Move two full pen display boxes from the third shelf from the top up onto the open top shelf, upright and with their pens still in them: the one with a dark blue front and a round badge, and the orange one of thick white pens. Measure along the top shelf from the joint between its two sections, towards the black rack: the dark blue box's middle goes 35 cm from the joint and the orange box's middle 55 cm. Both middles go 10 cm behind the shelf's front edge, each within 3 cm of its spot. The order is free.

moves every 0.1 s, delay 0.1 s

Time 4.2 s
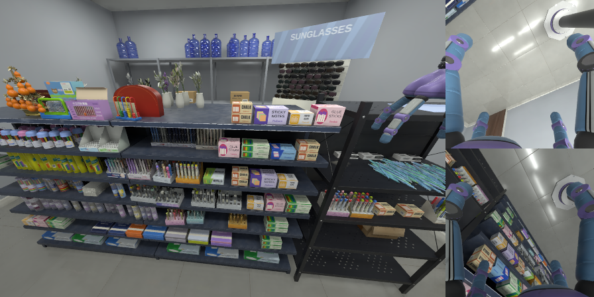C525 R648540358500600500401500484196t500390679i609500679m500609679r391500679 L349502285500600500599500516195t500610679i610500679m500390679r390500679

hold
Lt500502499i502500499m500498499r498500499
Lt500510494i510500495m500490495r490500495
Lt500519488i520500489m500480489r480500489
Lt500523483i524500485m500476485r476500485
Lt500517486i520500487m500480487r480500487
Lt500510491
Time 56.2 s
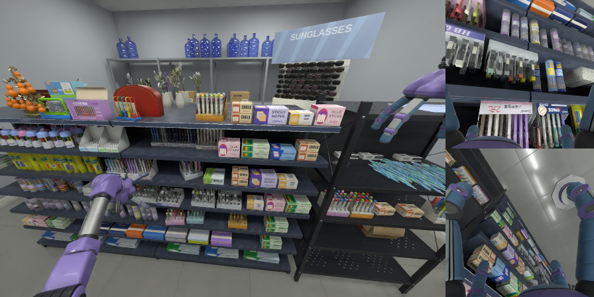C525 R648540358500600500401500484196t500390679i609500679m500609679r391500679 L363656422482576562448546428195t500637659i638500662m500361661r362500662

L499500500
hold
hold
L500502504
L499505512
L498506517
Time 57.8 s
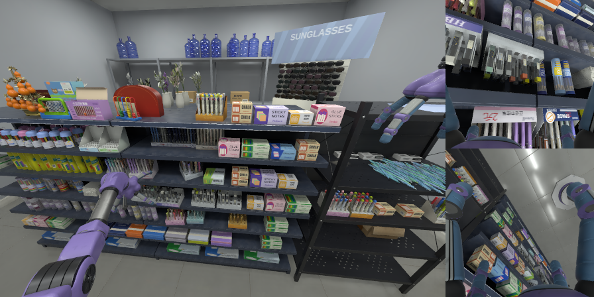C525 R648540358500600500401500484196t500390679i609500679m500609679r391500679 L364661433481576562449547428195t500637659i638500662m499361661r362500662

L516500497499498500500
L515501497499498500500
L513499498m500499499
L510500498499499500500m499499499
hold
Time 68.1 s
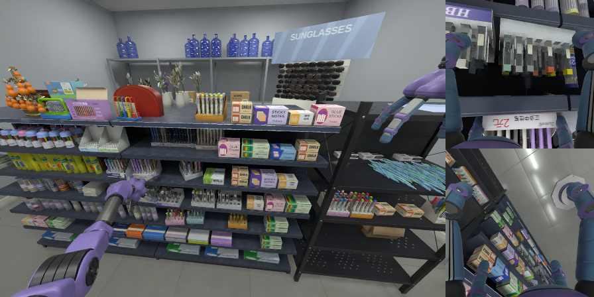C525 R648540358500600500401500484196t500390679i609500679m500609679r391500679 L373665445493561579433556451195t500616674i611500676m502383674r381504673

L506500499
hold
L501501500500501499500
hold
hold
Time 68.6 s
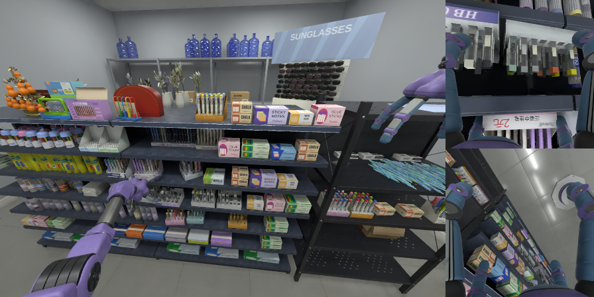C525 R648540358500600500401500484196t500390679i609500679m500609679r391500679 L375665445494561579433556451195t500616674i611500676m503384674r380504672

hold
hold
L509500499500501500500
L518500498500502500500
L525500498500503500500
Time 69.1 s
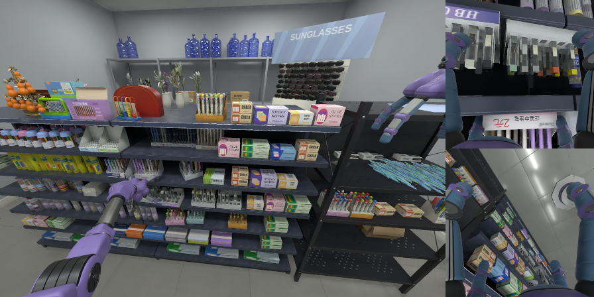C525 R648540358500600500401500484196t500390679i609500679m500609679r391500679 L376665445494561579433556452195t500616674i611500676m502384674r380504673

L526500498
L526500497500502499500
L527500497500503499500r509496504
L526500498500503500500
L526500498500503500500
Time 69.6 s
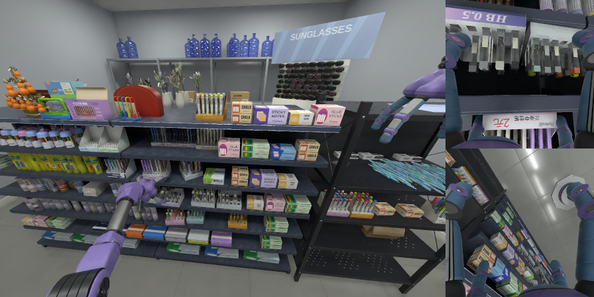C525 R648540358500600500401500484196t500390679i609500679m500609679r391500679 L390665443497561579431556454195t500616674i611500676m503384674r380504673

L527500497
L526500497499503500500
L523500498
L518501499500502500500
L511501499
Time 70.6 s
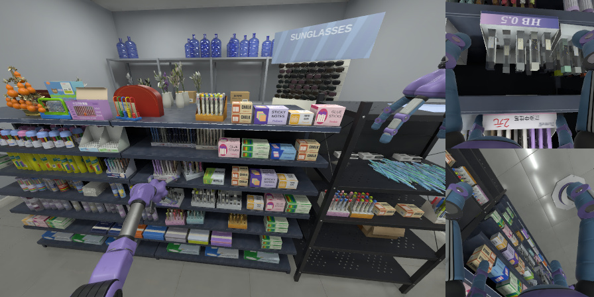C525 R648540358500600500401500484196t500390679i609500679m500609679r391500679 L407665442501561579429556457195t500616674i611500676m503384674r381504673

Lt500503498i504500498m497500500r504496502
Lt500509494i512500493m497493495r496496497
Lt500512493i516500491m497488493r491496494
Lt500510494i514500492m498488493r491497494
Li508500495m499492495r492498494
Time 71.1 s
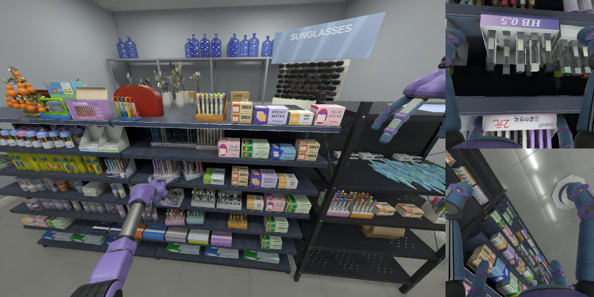C525 R648540358500600500401500484196t500390679i609500679m500609679r391500679 L407666441501562579429556457195t500624669i621500671m501378671r377502670

Lm500497498r496499497
Lr499500499
Lr501500501
hold
L500499499
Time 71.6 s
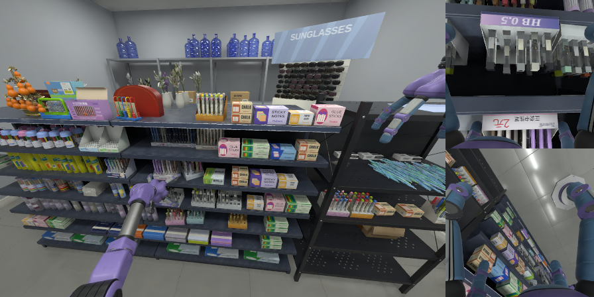C525 R648540358500600500401500484196t500390679i609500679m500609679r391500679 L407665442501562579428556458195t500629666i629500666m500371666r370500665

L499497494
L499496488
L499495483
L499494482
L499494484
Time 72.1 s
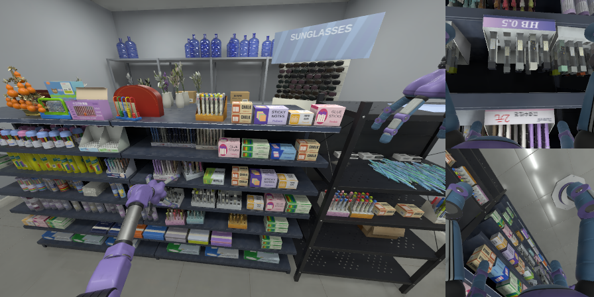C525 R648540358500600500401500484196t500390679i609500679m500609679r391500679 L406664437501562579428555457195t500629666i629500666m500371666r371500666

L499495488
L500498494
hold
hold
L500500500
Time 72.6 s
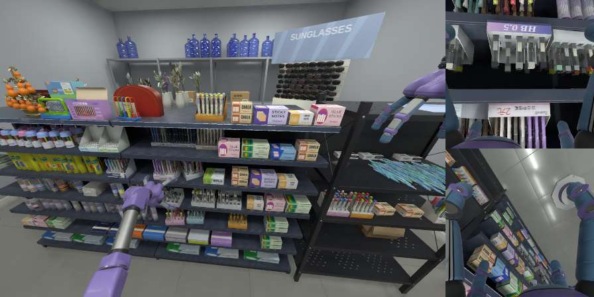C525 R648540358500600500401500484196t500390679i609500679m500609679r391500679 L406662432501561579428556458195t500629666i629500666m500371666r371500666

L498499499t500493505i494500504m500506504r506500504
L488496499501502500500t500487509i488500508m500512508r512500508
L476492498502504501500t500487509i488500509m500513509r513500509
L463486497503506501500t500490507i489500508m500512508r512500508
L455482496504508502500t500492505i490500506m500510506r510500506
L451481497504508502500t500498500i492500503m500508503r508500503
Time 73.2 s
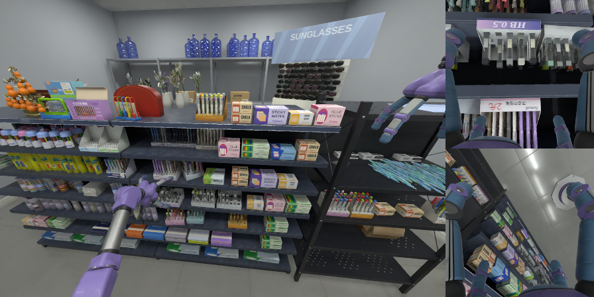C525 R648540358500600500401500484196t500390679i609500679m500609679r391500679 L397658431504559580426556463195t500615676i617500675m500383675r383500675

L451482500504507502500t500500499i495500502m500504502r504500502
L455485504503503503500t500499500
L459488508502499503500
L464491512501495503500i494500502m500506502r506500502
L466494514500493504500t500498501i500500501m500501500r501500500
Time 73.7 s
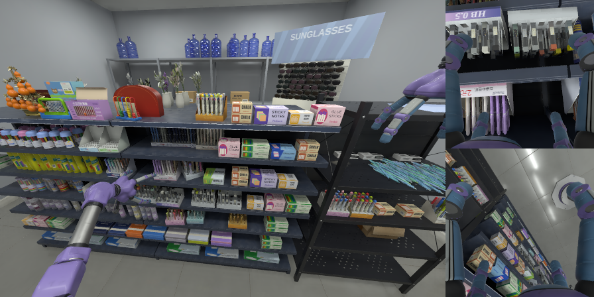C525 R648540358500600500401500484196t500390679i609500679m500609679r391500679 L372650432509555583420554473195t500611678i610500678m500390679r390500679

L468495515500492504500t500499501i501500500m500499500r499500500
L470496515500492503500
L474497513500492503500
L480497510500494503500
L490498506500496502500
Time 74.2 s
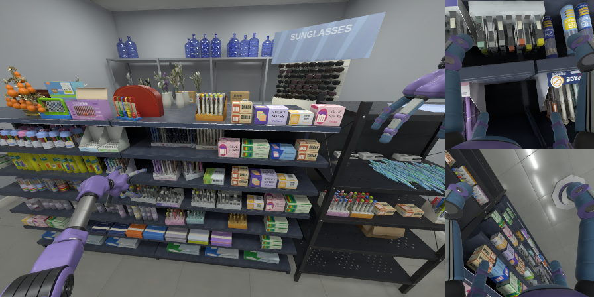C525 R648540358500600500401500484196t500390679i609500679m500609679r391500679 L355647440496555584422550463195t500610679i609500679m500390679r390500679

hold
hold
hold
L498502505
L497503511
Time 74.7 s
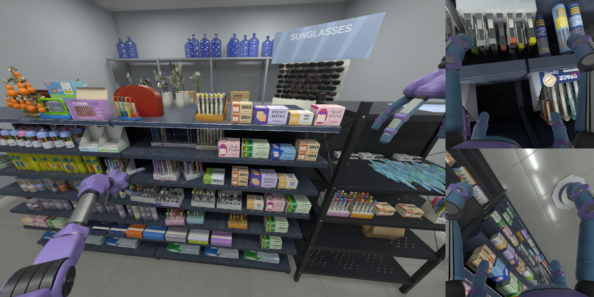C525 R648540358500600500401500484196t500390679i609500679m500609679r391500679 L352646441492555583422549460195t500610679i610500679m500390679r390500679

L498502513
L499502510
L499502508
L500502507
L502501504499501501500
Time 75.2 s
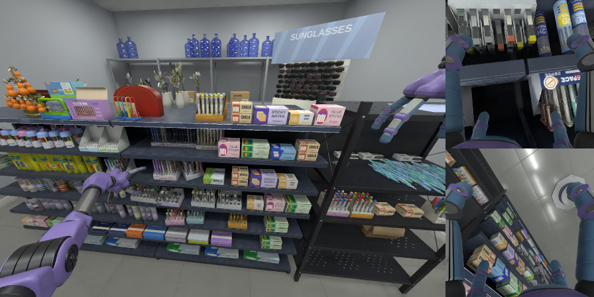C525 R648540358500600500401500484196t500390679i609500679m500609679r391500679 L351648447492554583422549461195t500610679i610500679m500390679r390500679

L503500501
L503500500499502501500r501500500
L504501499500502501500
L504500499500503501500
L504502498499503501500
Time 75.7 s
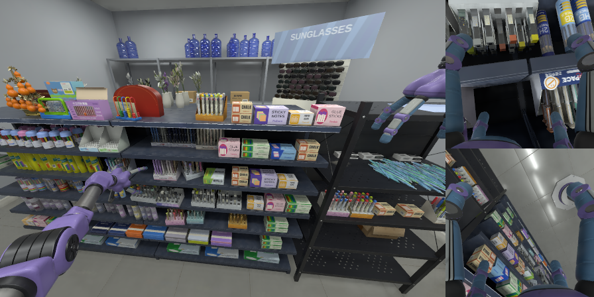C525 R648540358500600500401500484196t500390679i609500679m500609679r391500679 L353648448493555583420547462195t500610679i610500679m500390679r390500679

L503500499500503501500
L503501499500503501500r500499500
L503500499499503501500
L504500499499503501500
L504500498500503501500
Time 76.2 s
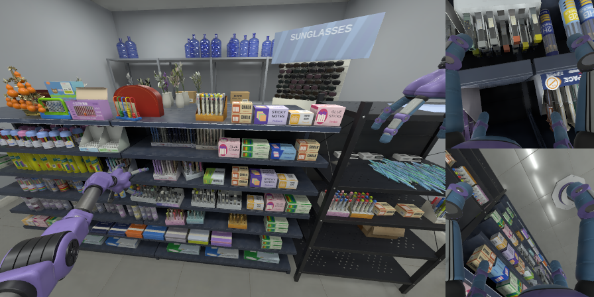C525 R648540358500600500401500484196t500390679i609500679m500609679r391500679 L355648447496556583418545466195t500610679i610500679m500390679r390501679

L503501498500502501500
hold
hold
hold
hold
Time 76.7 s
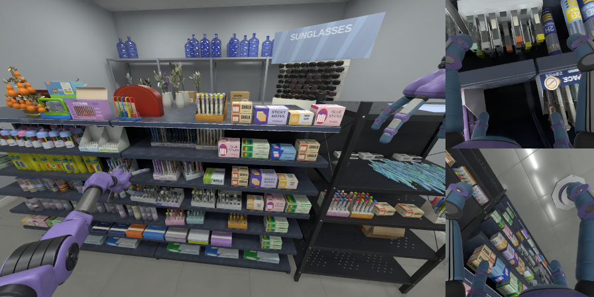C525 R648540358500600500401500484196t500390679i609500679m500609679r391500679 L356649446498556583416544468195t500610679i610500679m500390679r390500679

hold
hold
L499499493
L499499485500499500500
L496500482501496499500
L493498486502491497500
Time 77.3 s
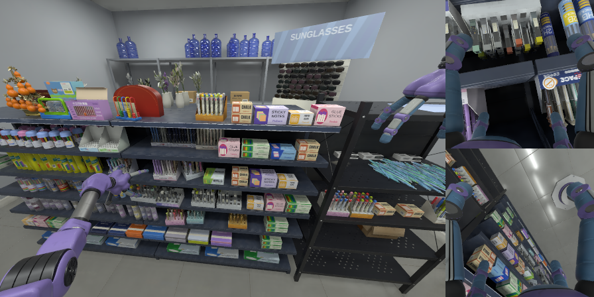C525 R648540358500600500401500484196t500390679i609500679m500609679r391500679 L355648442497556583417544467195t500610679i610500679m500390679r390500679

L490498490503488496500
L489497492503487496500
L489498492502487495500
L489498493502487495500
L490498494503487496500
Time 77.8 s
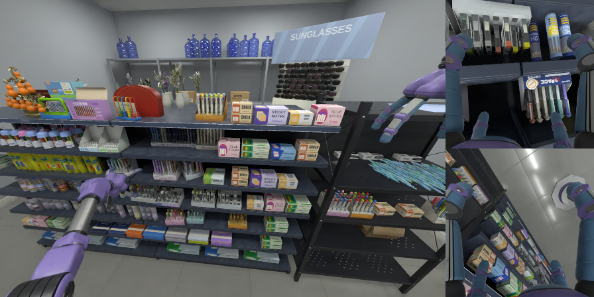C525 R648540358500600500401500484196t500390679i609500679m500609679r391500679 L349647437483553583430552452195t500610679i610500679m500390679r390500679

L491498495503487496500
L491497495502487496500
L490497496502487497500
L487498499502487498500
L484497502501487499500
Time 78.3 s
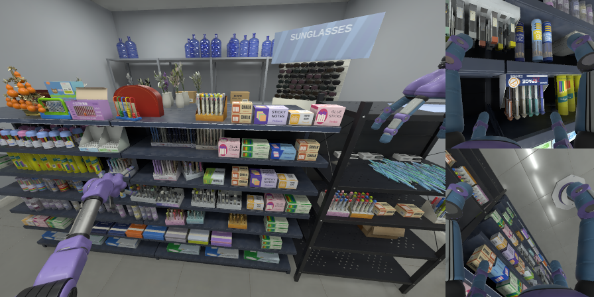C525 R648540358500600500401500484196t500390679i609500679m500609679r391500679 L343646434467552579447559439195t500610679i610500679m500390679r390500679

L481496504500488500500
L479496506500488501500
L480497507500489501500
L485497506500492501500
L491498503499495501500
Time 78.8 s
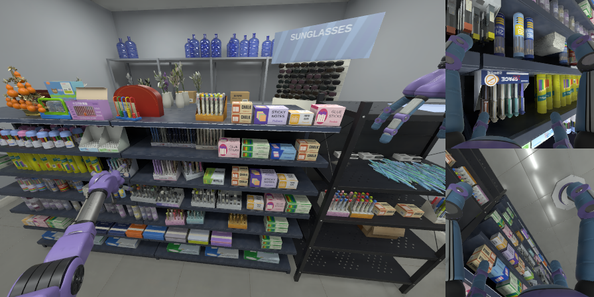C525 R648540358500600500401500484196t500390679i609500679m500609679r391500679 L332644437451551571461560430195t500610679i610500679m500390679r390500679

hold
hold
L500500500
L498500503
L497500505
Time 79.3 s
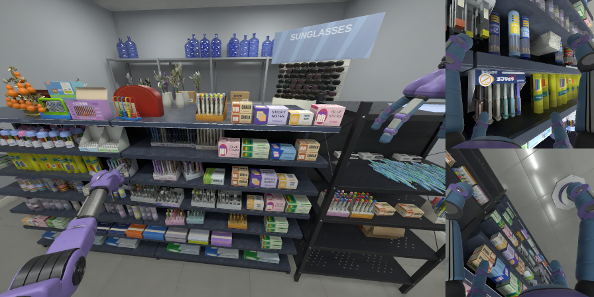C525 R648540358500600500401500484196t500390679i609500679m500609679r391500679 L331644437449551569463559429195t500610679i610500679m500390679r390500679

L496501506
L496501506
L496501506501499500500
L498501505
L500500503500501500500
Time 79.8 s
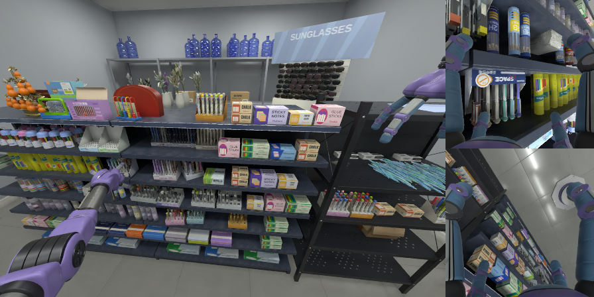C525 R648540358500600500401500484196t500390679i609500679m500609679r391500679 L329644440448550569463560429195t500610679i610500679m500390679r390500679

L502499501499503500500
L503500500499503500500
L504500501500504500500
L505500501500505500500
L504500501500505500500
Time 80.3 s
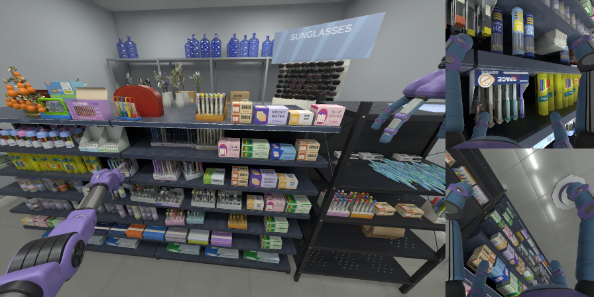C525 R648540358500600500401500484196t500390679i609500679m500609679r391500679 L330644441452551572459559431195t500610679i610500679m500390679r390500679

L504501501500504500500
L505500502500504500500
L505500502500505500500
L504500502500505500500
L504501501500505499500
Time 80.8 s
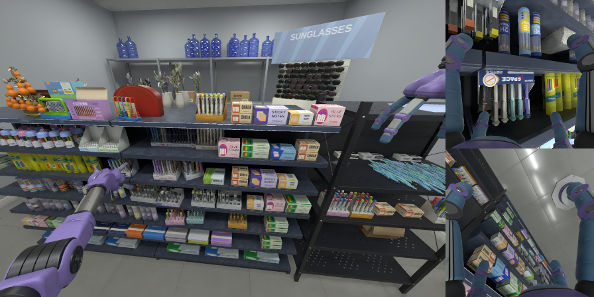C525 R648540358500600500401500484196t500390679i609500679m500609679r391500679 L333644442458551575454559434195t500610679i610500679m500390679r390500679

L505500501500505499500
L504500501500504500500
L503500502500504500500
hold
L500499500
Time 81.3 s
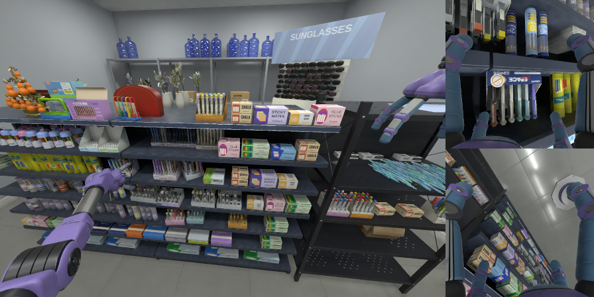C525 R648540358500600500401500484196t500390679i609500679m500609679r391500679 L335644443464551578449559438195t500610679i610500679m500390679r390500679

hold
hold
L500499500500499502500
L500497501499498505500
L500496501499498506500
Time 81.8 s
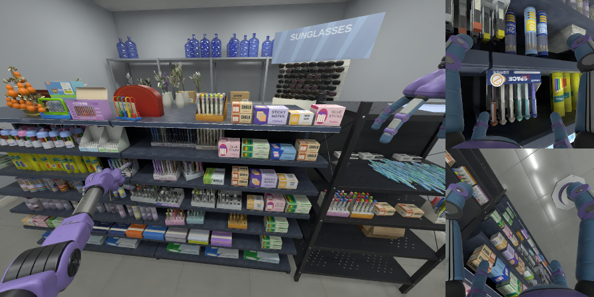C525 R648540358500600500401500484196t500390679i609500679m500609679r391500679 L335644443463551578448558437195t500610679i610500679m500390679r390500679

L499495500499498505500
L499497500499498505500
L500496501499497506500
L501496501499497506500
L500495500499498505500
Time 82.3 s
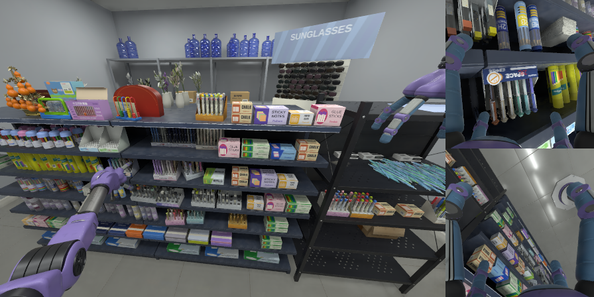C525 R648540358500600500401500484196t500390679i609500679m500609679r391500679 L335642443455548575445551434195t500610679i610500679m500390679r390500679

L499496500499498505500
L500496500499498506500
L501496501499498506500
L500496501499498505500
L499496502499498504500
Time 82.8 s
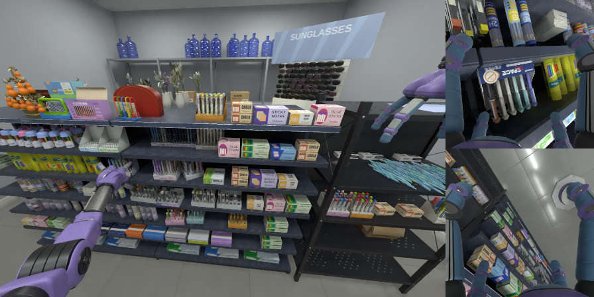C525 R648540358500600500401500484196t500390679i609500679m500609679r391500679 L334639443447545572443544431195t500610679i610500679m500390679r390500679

L498497502499498503500
L498497503499499503500
L498497503499499503500
L498497502500499503500
L498498502500499503500
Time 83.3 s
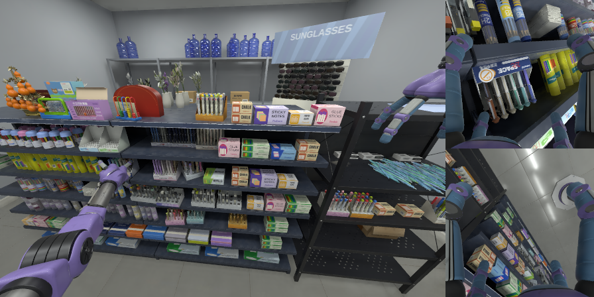C525 R648540358500600500401500484196t500390679i609500679m500609679r391500679 L333637445443543570442539429195t500610679i610500679m500390679r390500679

L498498503499499503500
L499497503499499503500
L499498500
L498500498499499500500
L498501497500498500500
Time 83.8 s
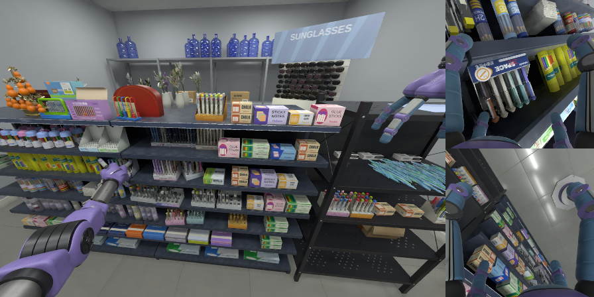C525 R648540358500600500401500484196t500390679i609500679m500609679r391500679 L332636445440541569441536428195t500610679i610500679m500390679r390500679

L499499498500497500500
L500502497
L500498498500498500500
L500501496500497500500
L501499498
